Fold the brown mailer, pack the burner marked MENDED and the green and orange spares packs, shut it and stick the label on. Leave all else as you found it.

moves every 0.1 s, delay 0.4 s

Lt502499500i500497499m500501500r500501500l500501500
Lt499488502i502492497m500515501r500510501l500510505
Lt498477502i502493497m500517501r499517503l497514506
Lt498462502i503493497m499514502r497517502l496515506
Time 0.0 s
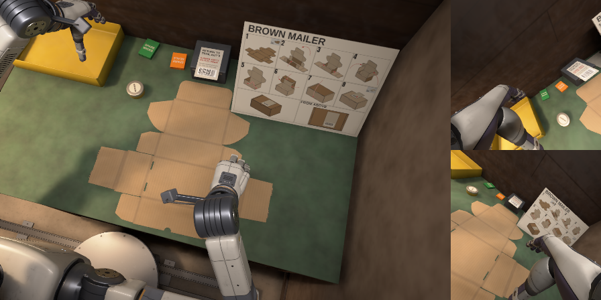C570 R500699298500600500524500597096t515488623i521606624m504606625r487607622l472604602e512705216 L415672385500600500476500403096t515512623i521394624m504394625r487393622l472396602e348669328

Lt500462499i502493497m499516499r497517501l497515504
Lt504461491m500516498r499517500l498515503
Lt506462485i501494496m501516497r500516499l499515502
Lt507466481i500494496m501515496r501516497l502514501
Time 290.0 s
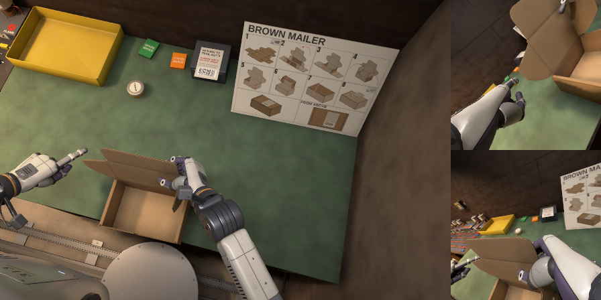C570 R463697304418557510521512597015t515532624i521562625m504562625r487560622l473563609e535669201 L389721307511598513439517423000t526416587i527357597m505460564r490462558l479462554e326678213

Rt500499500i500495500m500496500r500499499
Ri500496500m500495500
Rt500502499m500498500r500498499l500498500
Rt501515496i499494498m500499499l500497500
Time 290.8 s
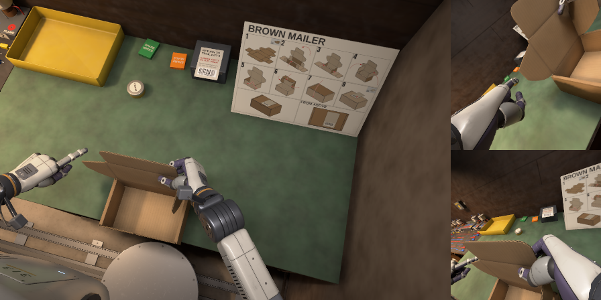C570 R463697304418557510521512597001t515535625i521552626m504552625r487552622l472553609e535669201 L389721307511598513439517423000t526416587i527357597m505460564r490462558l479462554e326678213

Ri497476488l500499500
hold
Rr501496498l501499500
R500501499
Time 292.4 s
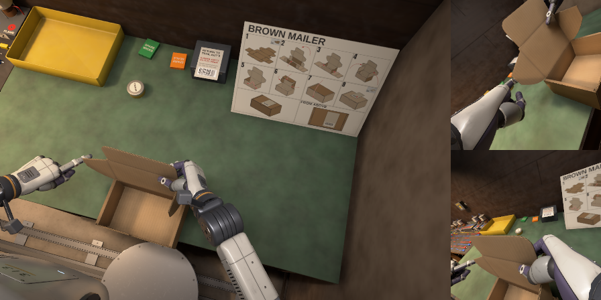C570 R463698302418556511521511597000t517541624i522552626m505552624r488550621l473549609e535669199 L392720304512599512431517430000t526416587i525357597m505460564r490462558l479462554e321676215

Rt502535481m499492496 L509498483i512500499
L510498483i511500499
L511499484i504500500
L511500486500505500500i496500501
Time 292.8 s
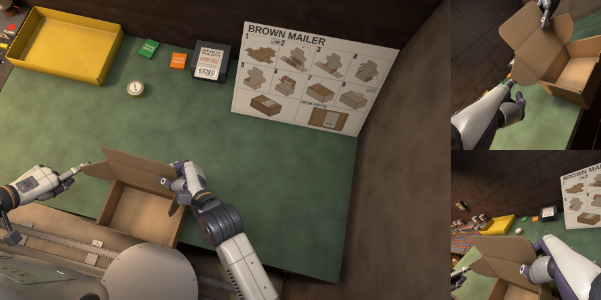C570 R463698302418557511521511597000t517541624i522552626m505552624r488550621l473549609e535668199 L393719297512598512432518429000t526416587i525357597m505460564r490462558l479462554e322673209

L510502488500510501500i488502502
L510502492499515502500i488501501
L510500496497517503500i489501499
L508499499498513502500i497501500
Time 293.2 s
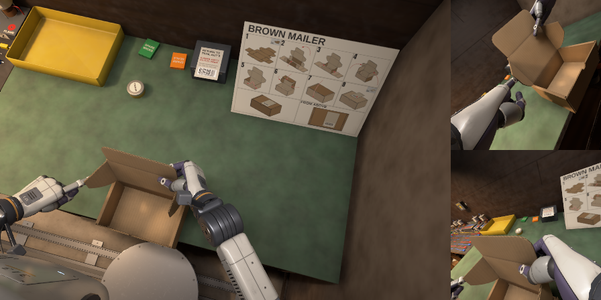C570 R463698302418556511520511597000t517540624i522552626m503552624r488550621l473549609e535669199 L397719290513598513431518430000t526416587i534356595m505460564r490462558l479462554e326671203

Li508501501
Li512500502
Li511502504
Li511504505
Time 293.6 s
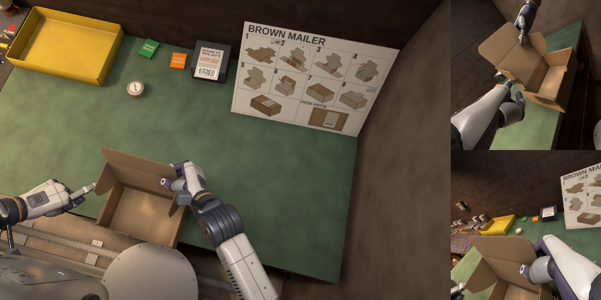C570 R463698302418556511520511597000t517540624i522552626m503552624r488550621l473549609e535669199 L401719287512599508418515445000t526416587i516357596m505460564r490462558l479462554e319672211

Li512502502
Li511499498
Li506495493
Rt501535481i497476487r500497499l500498499 Li498492490
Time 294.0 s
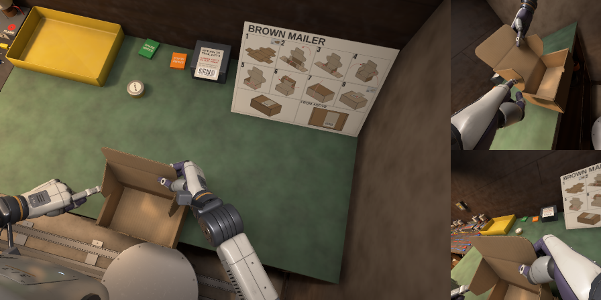C570 R463698302418556511520511597000t517540624i522552626m503552624r488550621l473549609e535669199 L402719287512599508417515447000t526416587i525359599m505460564r490462558l479462554e318673214

Li490491489
Li489492489
Li488496494
Li490502501
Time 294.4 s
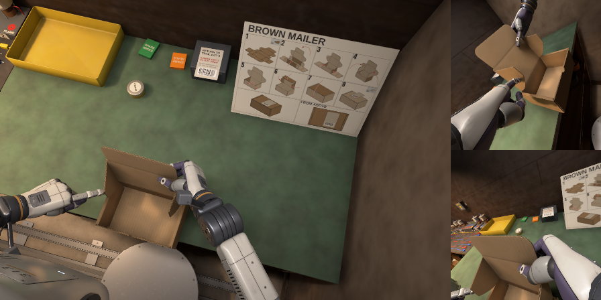C570 R463698302418556511520511597000t517541624i522552626m503552624r488550621l473549609e535669199 L402719287512599507417514447000t526416587i535359599m505460564r490462558l479462554e318673214

Li496506508
Li506506509
Li511504507
L502500500i511505507
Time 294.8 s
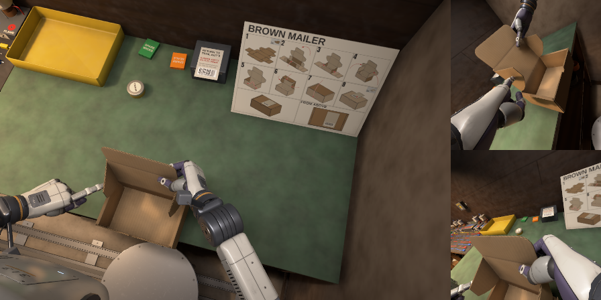C570 R463698302418556511520511597000t516540624i521552626m503552624r488551621l473549609e535669199 L402719287512599508416514447000t526416587i521351588m505460564r490462558l479462554e318673214

L509500500499501501500i511505506
L517500500499502502500i512503502
L520500501499502502500i511497494
L520500502499501502500i504496494e524517502
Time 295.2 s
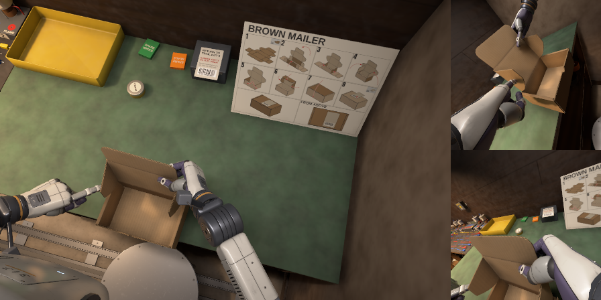C570 R463698302418556511520511597000t516540624i521552626m503552624r488550621l473548609e535669199 L402719287512599508417515447000t526416587i523357598m505460564r490462558l479462554e318673214

Rt500535481r501496498 L519500503499499502500i494494494
L518500505499498501500i489494494
L516501508500497501500i489494494
L513502509500497500500i489495493
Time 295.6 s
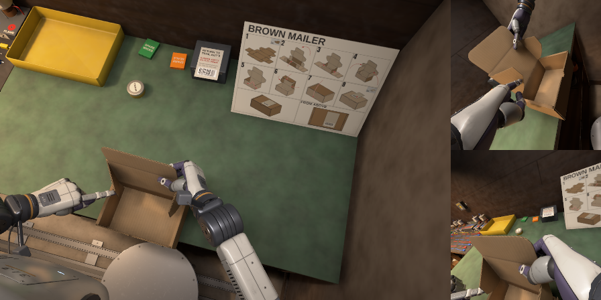C570 R463698302418556511520511597000t516540624i521552626m503552624r488551621l473549609e535669199 L408719288510599506415512448000t526416587i536362602m505460564r490462558l479462554e323677216

L511501510500498500500i489496493
L509501511500498500500i494496493
L507501511i501496494
Rt499534482i497474487r500498499l500501500 L504501510i510496495
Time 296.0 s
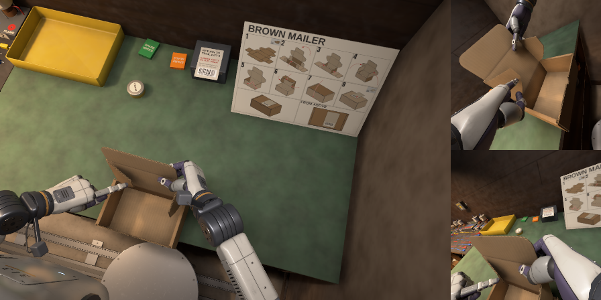C570 R463698302418556511520511597000t516540624i521552626m503552624r488550621l473549609e535669199 L415719290509599506417510445000t526416587i525356597m505460564r490462558l479462554e334684216

L503501507i513496495
Li513496494
Li512497494
Rt499535481i497474486m501494497 Li506497494
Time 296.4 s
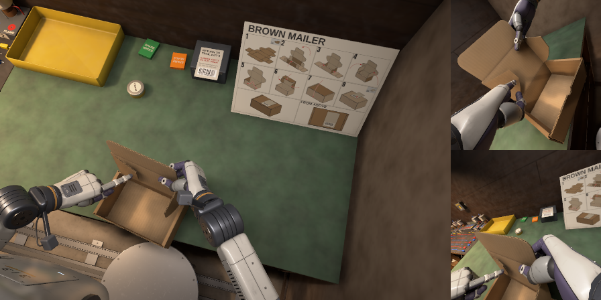C570 R463698302418556511521511597000t516541624i521553626m503551624r488549621l473547608e535669199 L418719294509599506418511444000t526416587i519356597m505460564r490462558l479462554e339687219

Li497496494
Li488495493
L499500503
L499500506i488495493
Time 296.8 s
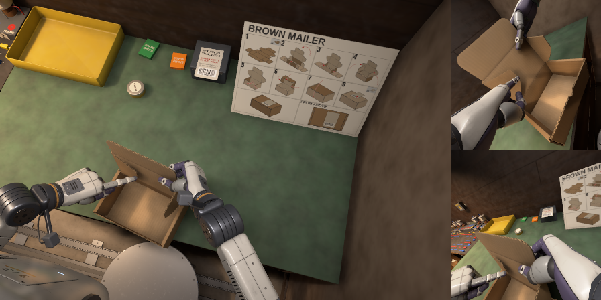C570 R463698302418556511521511597000t516540624i521553626m503551624r488549621l473548608e535669199 L419720295509599506418511444000t526416587i536355594m505460564r490462558l479462554e340688220

L499501508i488495493
L500501509i488495493
Li488496493
R498506498498499500500 L498499502
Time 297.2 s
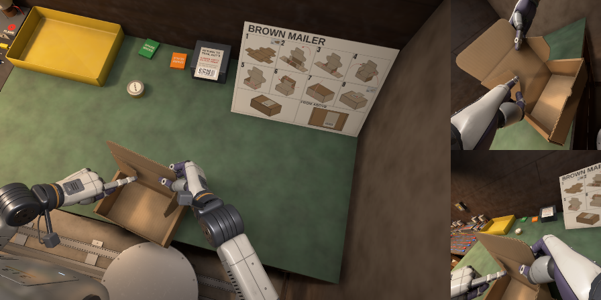C570 R463697302418556511521511597000t516540624i521553626m503551624r488549621l473548608e535669199 L419720295509599506417511445000t526416587i532354593m505460564r490462558l479462554e339688221

L489497496500501500500i495497494
R497504496 L478496491500504500500i501498497
R498503497 L470497494499507500500i509500500
R499502498 L466498500499509500500i512501501e456481512
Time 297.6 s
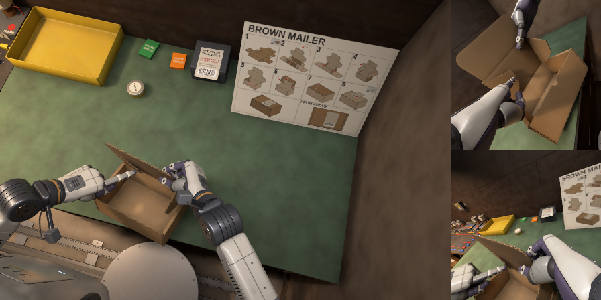C570 R463698303419557512521511597000t515540624i521552626m503553625r487551621l473549608e535669199 L419720297509599506417510445000t526416587i523351590m505460564r490462558l479462554e340689223

R499501499 L466500507500510499500i512504504
R499500500 L468502511500510498500i506507509
R499500500 L467503510501510498500i497506508
R500499500 L466504506501510497500i493503505
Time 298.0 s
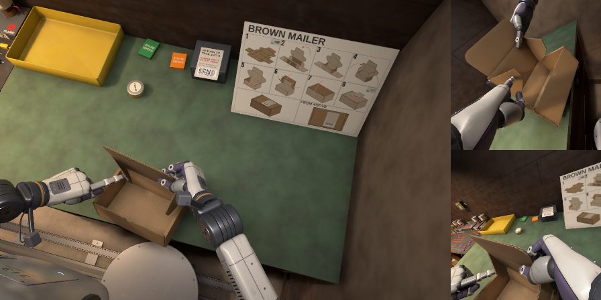C570 R463698302418557511521511597000t515540624i521552626m503552624r487551621l473549609e535669199 L410719294509599505413510451000t526416587i526350588m505460564r490462558l479462554e329684223

L464505503501510496500e460460517
L467504503501510497500i497500500e467462516
L480502502500506498500
L493501501
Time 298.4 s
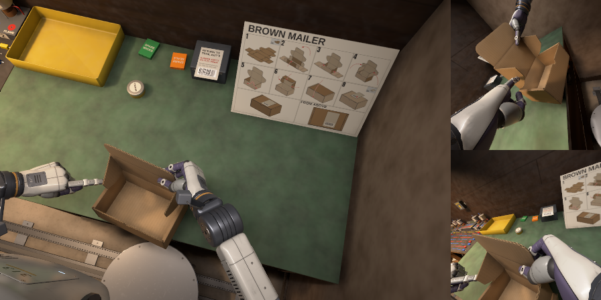C570 R463697302418557510521512597000t515540624i521552626m503552624r488551621l473548608e535669199 L396719297512599505407513465000t526416587i531357597m505460564r490462558l479462554e310673232

L500501499
hold
hold
hold
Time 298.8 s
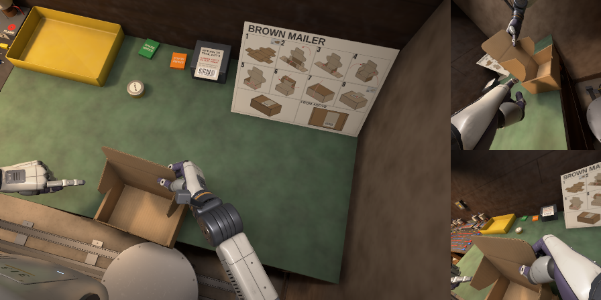C570 R463697302418557510520513597000t515540624i521552626m503552624r487551621l473549609e535668199 L384720298517598504405517476000t526416587i527357597m505460564r490462558l479462554e296659238

hold
hold
L500500499
hold
L500500500
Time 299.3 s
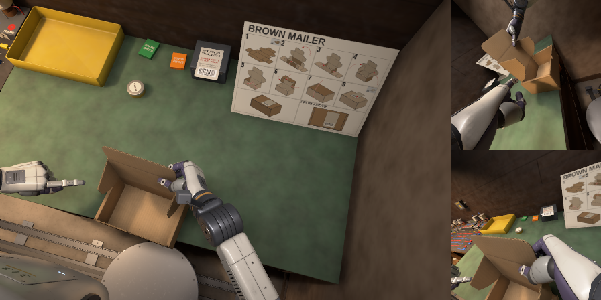C570 R463697302418557510520513597000t515540624i521552626m503552624r487551621l473549609e535668199 L385721298517598504405517475000t526416587i527357597m505460564r490462558l479462554e296658238

hold
Lt500502502i500501501m500500501
Lt497513517i499509510m500502513r500500501
Lt493543535i498518517m500490540r500500502l500500501
Lt491571536i498527521m500459557r500499505l500499503
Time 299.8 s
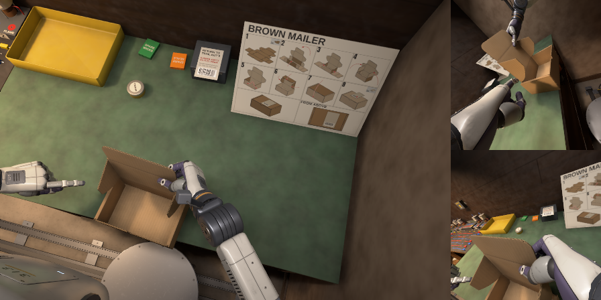C570 R463697302418557510520513597000t515540624i521552626m503552624r487551621l473549609e535668199 L385720298517598504405517475000t526416587i527357597m505460564r490462558l479462554e296658237

Lt491580519i498527517m501435546r500498507l500500503
Lt495557503i499520510m501444521l500499504
Lt497531496i499511505m500469503
Lt499512497m500489499r500499501l500499501
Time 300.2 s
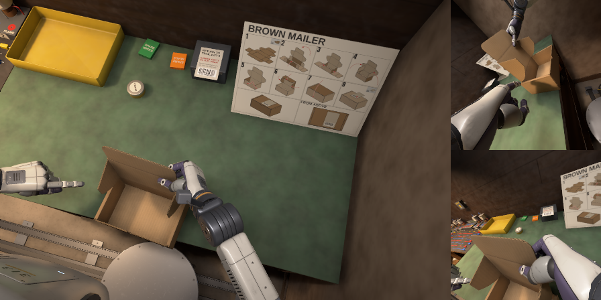C570 R463697302418557510520513597000t515540624i521552626m503552624r487551621l473549609e535668199 L385721298517598504405517475011t522440613i525369610m505459591r490463559l479462555e296658238

Ll500499501
hold
Rt500519492i499487494m501497499r500499500 Lt500487501i500512501m500512500
R499501500t500501500i500499500m500499500r500499500 Lt500488501l501500500
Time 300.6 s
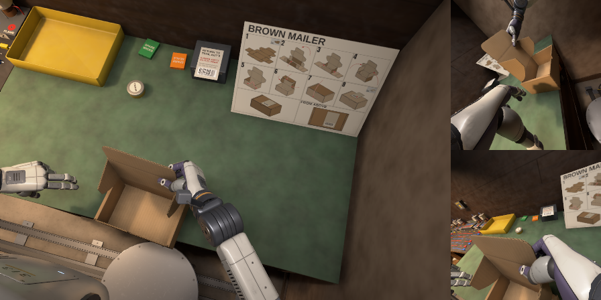C570 R463697302418557510520513597000t515540624i521552626m503552624r487551621l473549609e535668199 L385721298517598504405517475096t515510624i524393624m506396626r490461566l478462559e296658238

R500501500t500498500i500502500m500502500r500502500l499502500 Lt500487501i500512500m500511500
R502500500t499496500i499504500m499504500r500505500l499504500 Lt500489500i500511500m500512500
Rt499491499i499512499m500511500r500513500l499515501 Lt500488500i500512500m500512500e494493508
R501500500t499477499i499520499m500519500r500522501l500526501 Lt500488500i500512500m500512500e486482523
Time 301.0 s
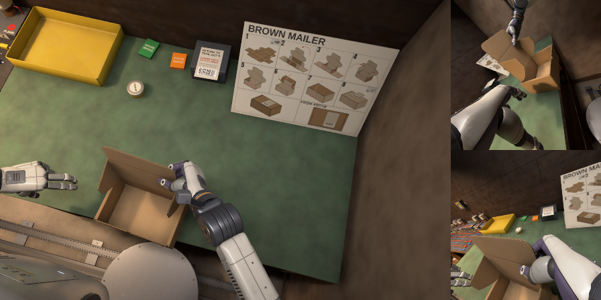C570 R463697302418557510520513597000t515539624i522552626m504552625r487551621l473549609e535668199 L385721298517598504405517475089t515505624i524402626m506400626r490460566l478461560e296658238

Rt500473500i500528500m501522501r500525500l499528501 Lt500489500i500511500m500512500e483474533
Rt500481500i500521500l499520500 Lt500490500i500512500m500512500e485473535
Rm500514500r500512499l501512499 Lt500491500i500505500m500511500e489474533
Rm500508500r500506500l501506499 Lt500498500i500506500m500506500e492477531
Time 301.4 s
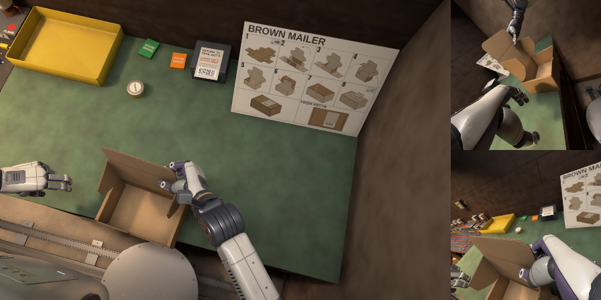C570 R463697302418557510520513597012t515532624i521560625m503559625r487559621l472558609e536668199 L385721298517598504405517475060t515491625i524416626m506415626r490460566l479461560e295658239

Lt500497500i500503500e495480527
Rl500502500 Lt500498499m500502499e497483524
Lt501489498i500505499m500506498r500500498l500500498e498484522
Lt500497499i500502499m500502499r500499500l500500499e499487519
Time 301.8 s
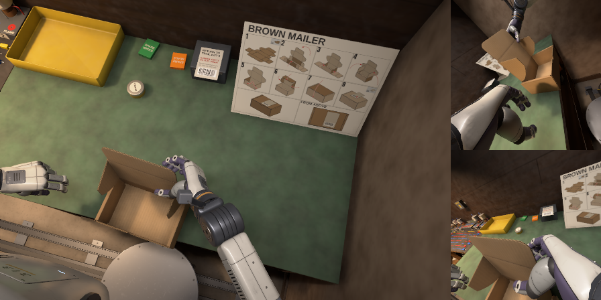C570 R463697302418557510520513597058t515510624i521584625m504581625r487583621l472584610e536668199 L385721298517599504405517476035t515479625i524428626m506429626r490460566l479461560e289647253

Lt500492499i500504499m500503499r500499498l500500498e500489516
Lt499504501i500497500m500496501r500500501l500500501e500490514
Li500497501e501491513
Le501492512
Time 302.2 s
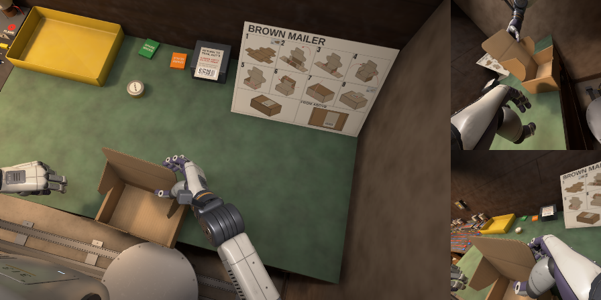C570 R463697302418557510520513597060t515509624i521584625m504584625r487585622l472587609e536668199 L385721298517599504405517475025t516473623i524433625m506434624r490460565l479461559e287639263

Le501493511
Le501494510
hold
Le501495507
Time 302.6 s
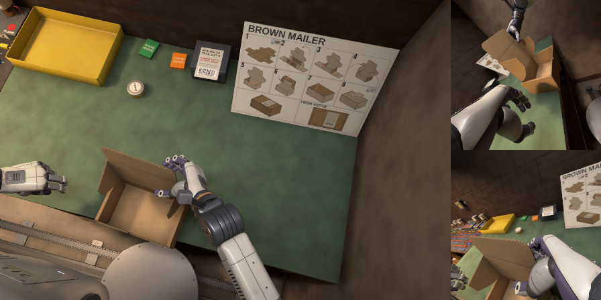C570 R463697302418557510520513597060t515509624i521584625m504584625r487585622l472587609e536668199 L385721298517599504405517475029t515475624i524431625m506431625r490460566l479461559e287635269

Le502494510
hold
Le502496507
hold
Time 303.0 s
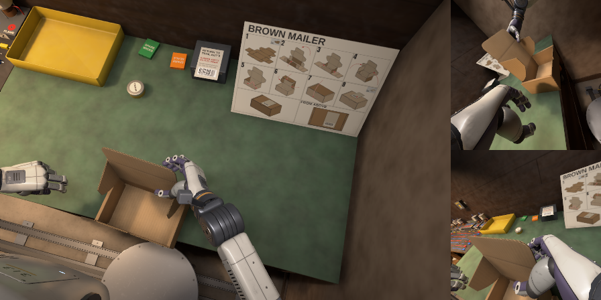C570 R463697302418557510520513597060t515509624i521584625m504584625r487585622l472587609e536668199 L385721298517598504405517475030t515476624i524431626m506430625r490460566l478461559e287632273

R503498499 L507499495501501498500e502501505
R509494498 L521496482501502494500
R517489498 L533493474502502491500
R522485497 L537493470502501491500
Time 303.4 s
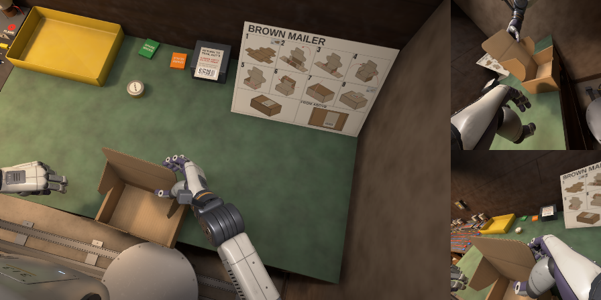C570 R463697302418557510520513597060t515509624i521584625m504584625r487585622l472587609e536668199 L385720298517598504405517476030t515476624i524431626m506430625r490460566l478461559e288630276

R524483496 L537495472502499493500
R525483496 L537498476501494498500
R523485498501498499500 L535502480499490503500
R521489501502496496500 L535505481498486506500
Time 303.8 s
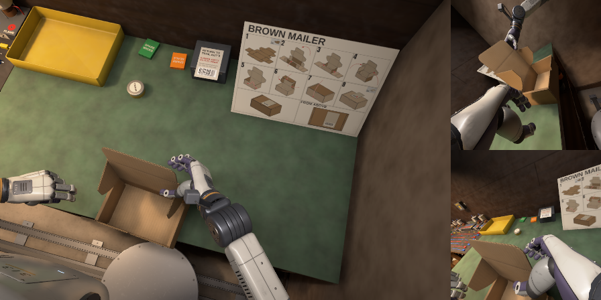C570 R468694301418557510520513597060t515509624i521584625m504584625r487585622l472587609e539664199 L395719290526596505406526478030t515476624i524431626m506430625r490460566l478461559e289635275

R518493504503494493500 L534506482497484507500
R514498505504491490500 L531505485497483508500
R512501506505489487500 L527505488496483508500
R511502507505488487500 L521506491496483507500
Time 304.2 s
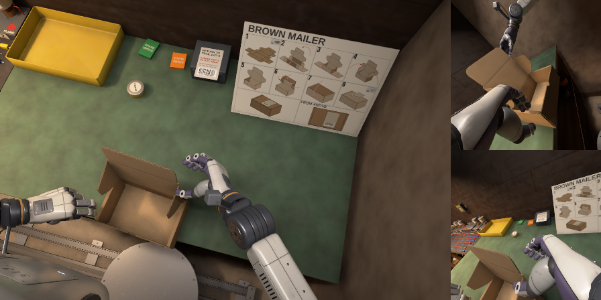C570 R478687300419558509519511598060t515509624i521584625m504584625r487585622l472587609e549648198 L410718281526596508409527469030t515476624i524431626m506430625r490460566l478461559e294654267

R511502507505488487500 L516507494496483506500e535527473
R510502507506488487500 L513507496496483505500
R510502507506488487500 L513506497496483505500
R510502507505488486500 L514507496495482505500
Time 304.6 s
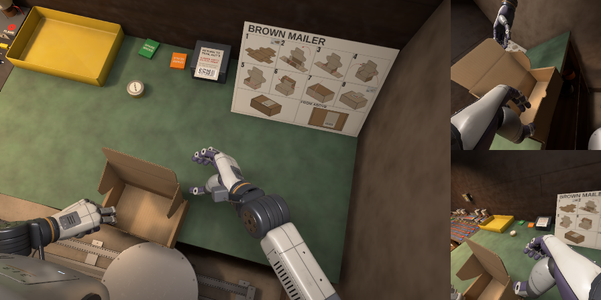C570 R485687302428570502506503600060t515509624i521584625m504584625r487585622l472587609e554640203 L423721275513599508418515446030t515476624i524431626m506430625r490460566l478461559e310676254

R511502507505488486500 L514508497495483505500
R510503507506488487500 L512510498494484505500
R510503507506488487500 L509513499492484506500
R510502506505488487500 L507516500491484506500
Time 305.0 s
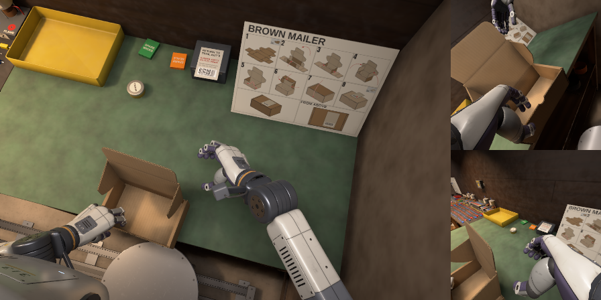C570 R490688305443582497488495599060t515509624i521584625m504584625r487585622l472587609e554642207 L428724273504600504433506426030t515476624i524431626m506430625r490460566l478461559e325686242

R510502506505489487500 L505513500492488505500
R510503506506489487500 L503507500
R510503506505488487500
R509502506505488487500 L500500500500500500500
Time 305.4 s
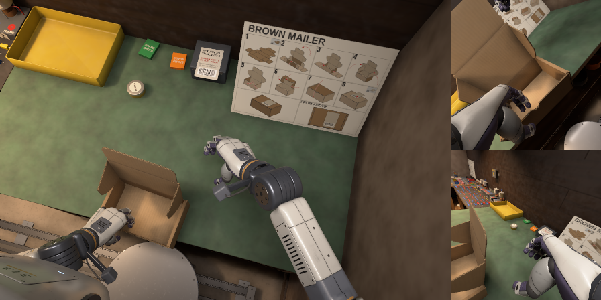C570 R495690308461592496469491595060t515509624i521584625m504584625r487585622l472587609e554644211 L432729272497600493454492412030t515476624i524431626m506430625r490460566l478461559e341692233

R509503506506488486500
R510504506506488486500
R509502505504491489500
R504501502502495495500
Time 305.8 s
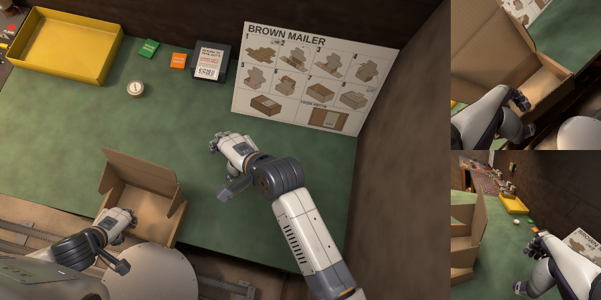C570 R500691310479598498452491587060t515509624i521584625m504584625r487585622l472587609e554645215 L434731272494599487461486409030t515476624i524431626m506430625r490460566l478461559e348693231

hold
R500500500
hold
Lt500495500i500506500m500504500
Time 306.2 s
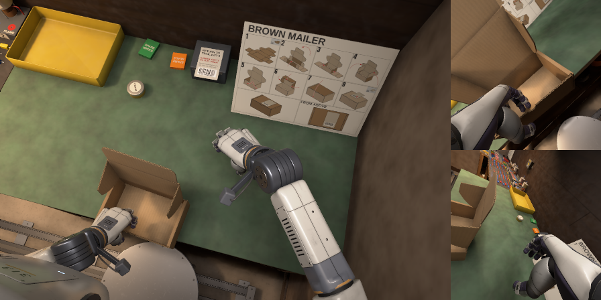C570 R504692313496600504438495578060t515509624i521584625m504584625r487585622l472587609e554646218 L434731272494599487461486409030t515476624i524431626m506430625r490460566l478461559e348693231

hold
Lt500495500i500506500m500505500
Lt500496500i500506500m500505500
Lt500496500i500506500m500505500
Lt500496500i500506500m500505500
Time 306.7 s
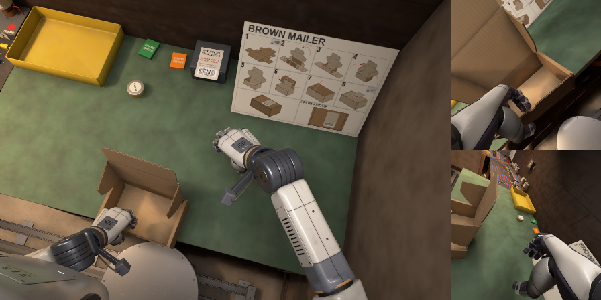C570 R504692313496600504438495578060t515509624i521584625m504584625r487585622l472587609e554646218 L433731272494599487461486409026t515474624i524433626m506432625r490460566l478461559e348693231

Lt500496500i500506500m500505500
Lt500496500i500506500m501505500
Lt500496500i500507499m501505500
Lt500496500i500501499m500505500
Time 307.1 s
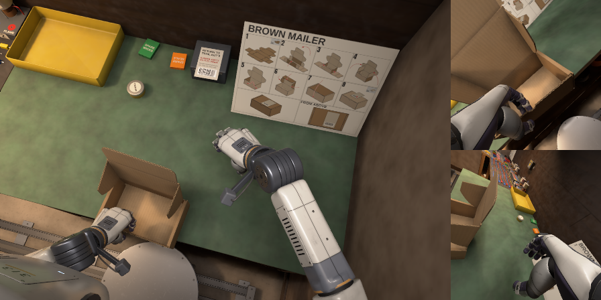C570 R504692313496600504438495578060t515509624i521584625m504584625r487585622l472587609e554646218 L433731272494599487461486409014t515468624i524441626m506438625r490460566l478461559e348693231

Lm500505500
Lt500494498i499504499m499502499
Lt502481492i497512496m499507495r500500498l500500498
Lt504469484i495519492m499513491r500500497l501500497
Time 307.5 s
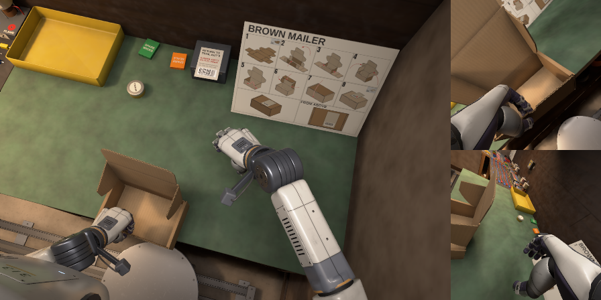C570 R504692313496600504438495578060t515509624i521584625m504584625r487585622l472587609e554646218 L433731272494599487461486409003t515464625i524447626m507444625r490460566l478461559e348693231

Lt505465481i494521490m499515491
Lr500500497l501499497
Lm502512493r500500497
Ll500500498
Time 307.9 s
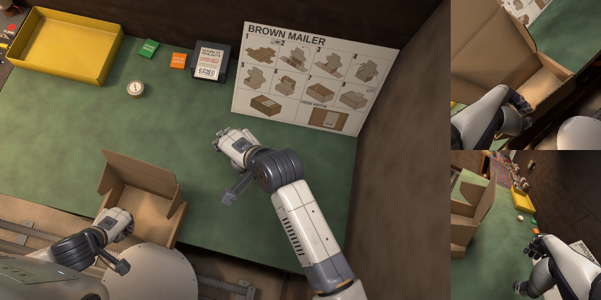C570 R504692313496600504438495578060t515509624i521584625m504584625r487585622l472587609e554646218 L433731272494599487461486409000t515461624i524447626m506448624r490460565l478461558e348693231

Lr500500497l500500498
L500500504
L501500511t503465481i493520490m498512493r500499497l500499498
L498500519500499500500e500503514
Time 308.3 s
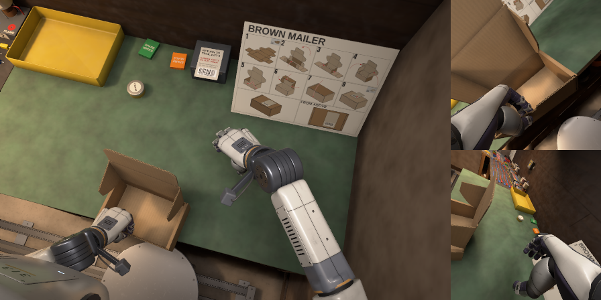C570 R504692313496600504438495578060t515509624i521584625m504584625r487585622l472587609e554646218 L433731272495599487461486409000t516461624i525449626m506449623r490460561l479460555e348693231

L491500527
L484500533500498500500r500499499l500499499
L481500536500498500500
R496501502501502500500 L480500536500497500500
